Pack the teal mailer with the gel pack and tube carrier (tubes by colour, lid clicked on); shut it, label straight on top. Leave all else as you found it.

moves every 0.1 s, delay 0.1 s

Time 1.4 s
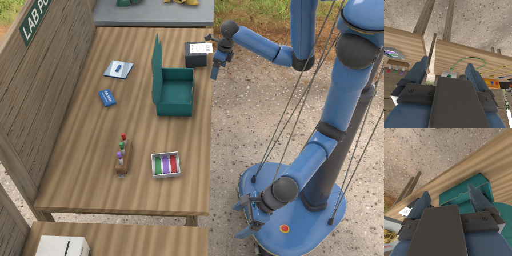C548 R522799598482598503457495410094e606762572 L530807414443582498502499400094e613763478

hold
L496496498495506499500
L490490496487515498500
L484483493479525496500
L479479491474532494500
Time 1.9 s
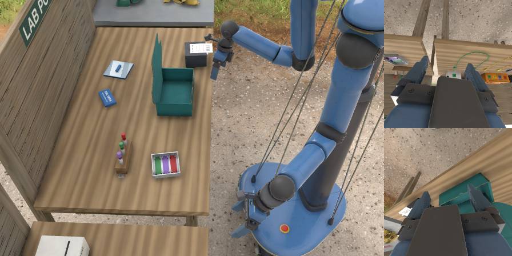C548 R522799598482598503457495410094e606762572 L526803413445583495480481404094e611764475

L476476490472535493500
L476475489471536492500
L476474489471536491500
L475473489472536490500
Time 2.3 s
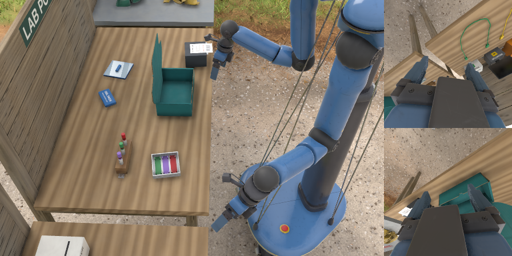C548 R522799598482598503457495410094e605762572 L515792408451586486432452445094e602763466

L474473489473536489500
L474473489473536487500
L477475489477531488500
L481479491482524490500
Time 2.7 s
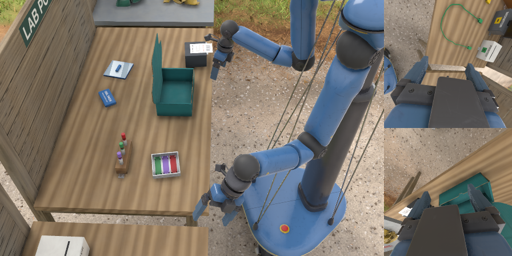C548 R522799598482598503457495410094e606762572 L504780403457587476410457507094e589761459

L488487495488516493500
L496494498
L500498500
hold
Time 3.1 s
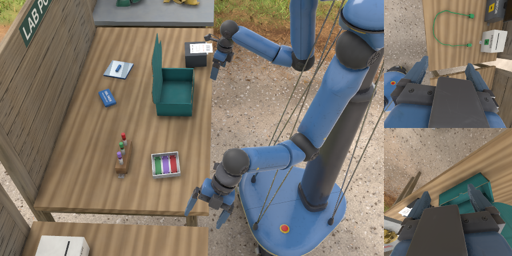C548 R522799598482598503457495410094e606762572 L501777401459587473409465524094e585759457

hold
B501500497
B505499488
B511498477
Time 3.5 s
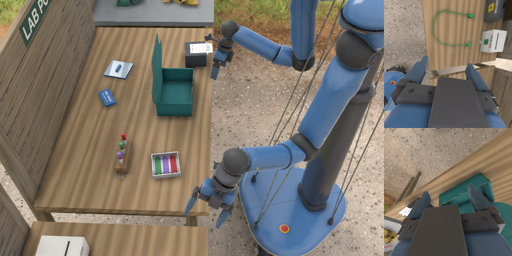C548 R523799599482598504456495410094e605762572 L498776403458587474410464525094e584759457

B517497466
B522497455
B525496446
B529494438
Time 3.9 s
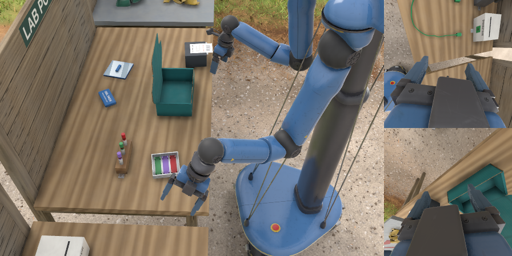C548 R523799609483598505446495416094e603762572 L478776417456587478413464535094e571759460

B531493432
B533493428
B534493425
B535493423
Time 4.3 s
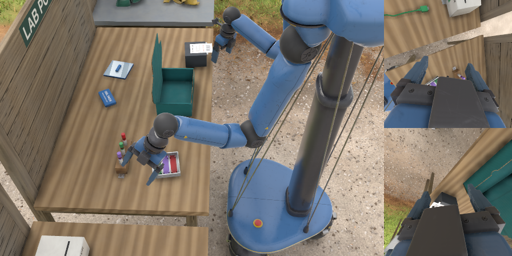C548 R528799628484598509429495429094e598762575 L442777450452587488423464552094e544759472

B535493424
B534493427
B532493432
B528494438
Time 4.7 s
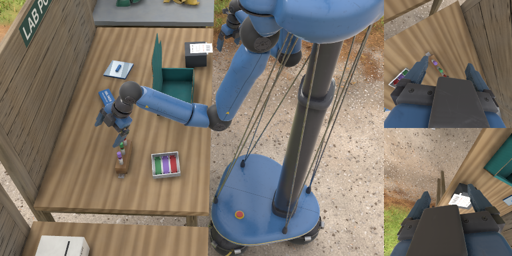C548 R538799649487598513414495450094e593762580 L410777499451587501438465570094e512759497

B525495445
B521496454
B516498464
B511499474
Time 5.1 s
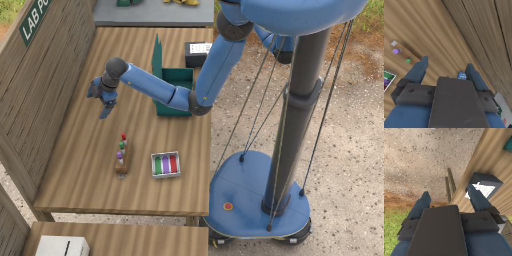C548 R547799659489598514408495462094e591762583 L399777527451587507448465578094e501759510

B506499486
hold
hold
hold
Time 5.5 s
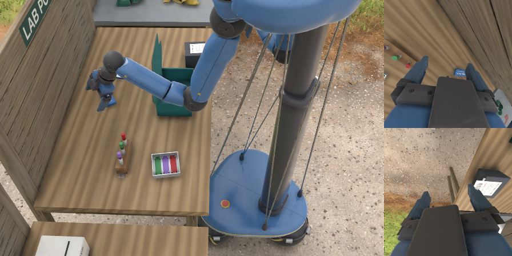C548 R549799661490598514406495465094e591762584 L397777535452587509451465580094e497759515

hold
hold
hold
R500502500 L500502500
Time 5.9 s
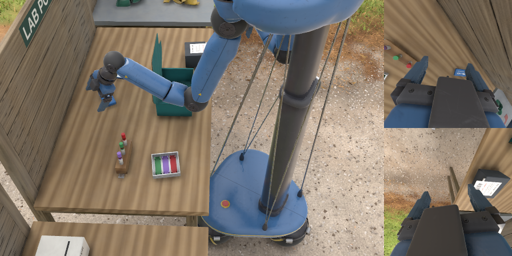C548 R549799661490598515406495465094e591762584 L397777534452587509451465580094e497759515

R500507500e500507500 L501506500e500507500
R501514500e500516500 L501514500e499515500
R501520500e500520500 L500521500e500521500
R500525500e501520499 L499525500e502521500
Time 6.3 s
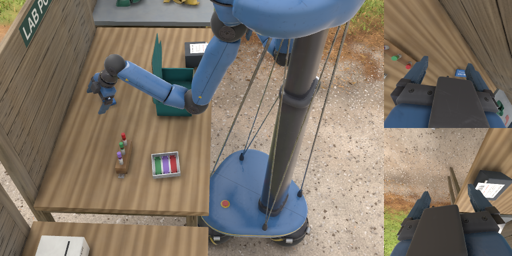C548 R550804661490598515406495465094e591765584 L398781534452587509451464580094e497763515

R499525500e501520499 L499524500e502521500
R500520500e500520500 L500521500e500520500
R500518500e500520500 L501519500e500520500
R500519500e500520500 L501519500e500520500
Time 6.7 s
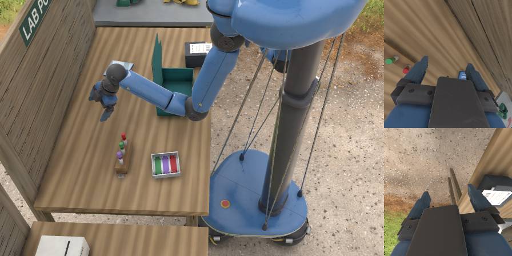C548 R549814661490598515406495465094e591774584 L397792535452587509451464580094e498772515

R500520500e500520500 L501519500e500520500
R500517500e500520500 L500517500e499520500
R500511500e499519501 L500512500e497518500
hold
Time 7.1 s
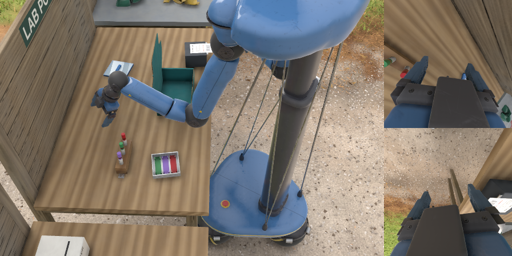C548 R549822661490598515406495465094e591783584 L397800535452587509451465580094e497781515

hold
hold
hold
hold
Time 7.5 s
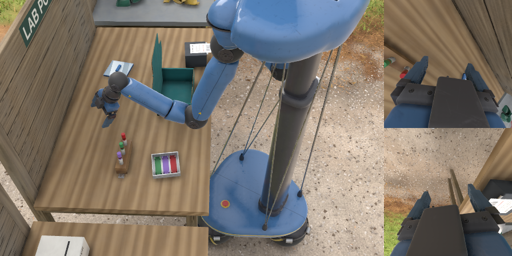C548 R549822661489598515406495465094e591785584 L398800534452587509451464580094e497783515

L499505511497509498484
L497510524494520497500
L496514537492530496500
L496517547491538495500
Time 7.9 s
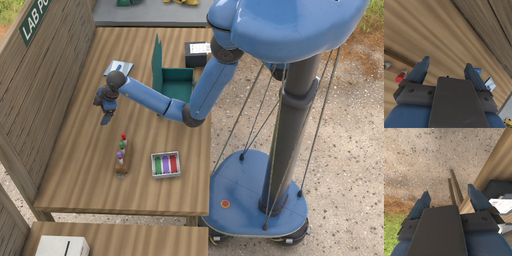C548 R549822661490598515406495465094e591785584 L396804544459590515474473593078e493781518

L496519552492543495500
L496519553493544496500
L496519554495545498500
L497519556497545501500
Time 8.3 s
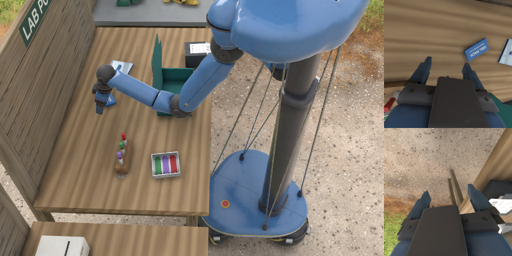C548 R549822661490598515406495465094e591785584 L394813568478594526537484591078e480775526

L497520557498544506500
L497519555498542510500
L497515544499533512500
L498511530500522511500
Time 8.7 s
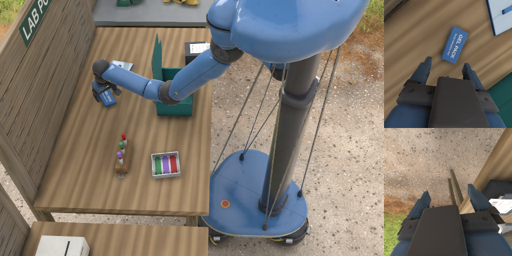C548 R549822661490598515406495465094e591785584 L393820589486593532582493557078e474769534

L499506514500511507500
hold
hold
hold
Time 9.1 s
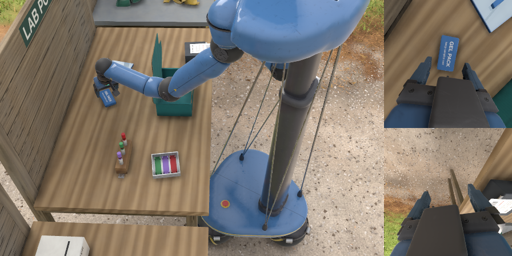C548 R549822661490598515406495465094e591785584 L393823595483592535589500545078e473767537

hold
hold
L497510505
L495520509501500501500
L495525511
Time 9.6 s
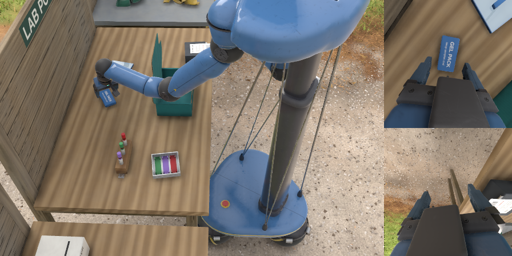C548 R549822661490598515406495465094e591785584 L392825595483592535589500545078e473766537

L495526511
L495520509
L497513506
L499507503
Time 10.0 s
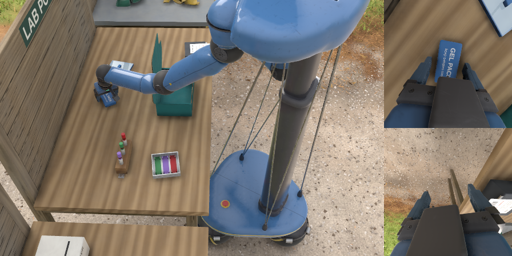C548 R549822661490598515406495465094e591785584 L389835600482592535589500545078e468761541

hold
hold
L500499499500499500474
hold
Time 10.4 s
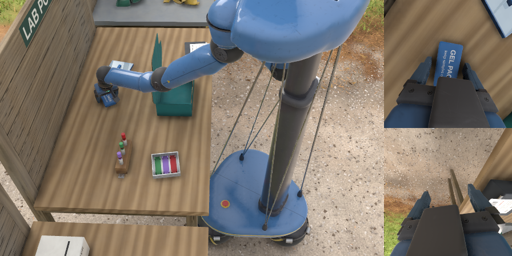C548 R549822661490598515406495465094e591785584 L389837601482592535589500545078e466759543

hold
hold
hold
hold
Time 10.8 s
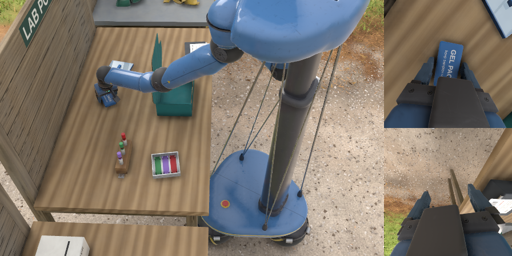C548 R549822661490598515406495465094e591785584 L389837601482592535589500546060e467759542

hold
hold
L500489500
L501477501500503500500
L505465508500514500500
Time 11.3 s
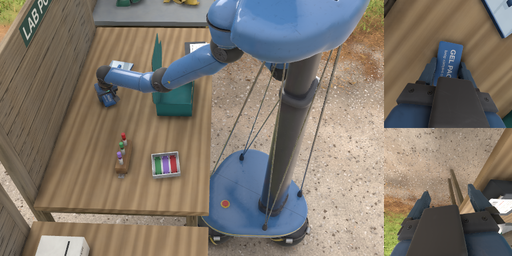C548 R549822661490598515406495465094e591785584 L389834601482592535589500545056e468761542

L510456516499526500500
L516450525500534500500
L522451532501537499500
L526453536500534499500
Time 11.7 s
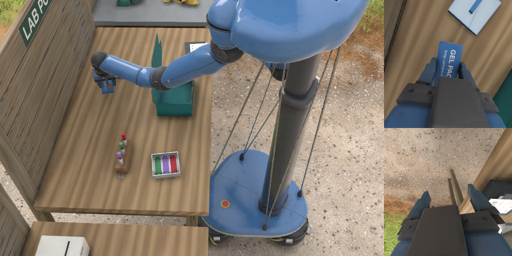C548 R549822661490598515406495465094e591785584 L394817607494592539599501513056e466758544

L530454537500530499500
L533457536500525500500
L536461535500520500500
L539464534500513500500
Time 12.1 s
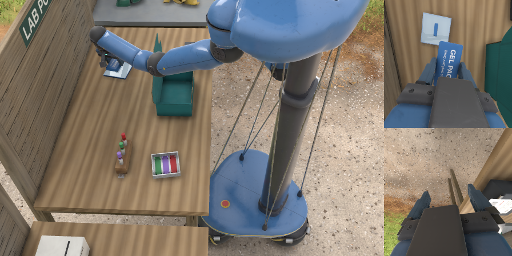C548 R549822661490598515406495465094e591785584 L406798623513592537595500467056e463748554

L541466533501507500500
L544471532501501500500
L547473531500496499500
L549475528500492499500
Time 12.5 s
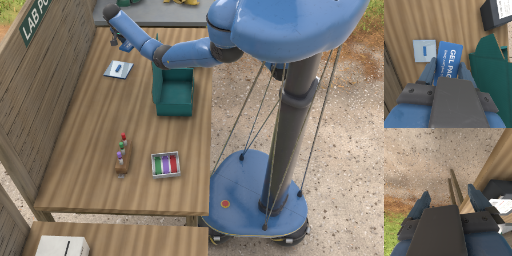C548 R549822661490598515406495465094e591785584 L424783638517592536590501456056e470748563

L551478525501488500500
L554483520501484500500
L557488513500480499500
L557499502500476499500
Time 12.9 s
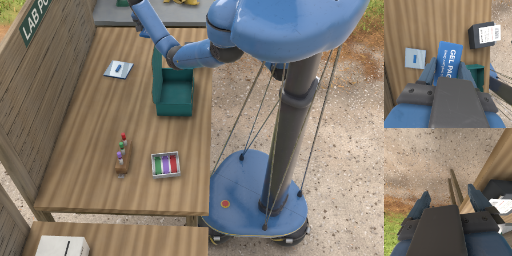C548 R549822661490598514406495465094e591785584 L447774649510592539596501473056e483754567

L554510491500472500500
L545522480500466500500
L535532472500462499500
R500500499 L523537467499460499500
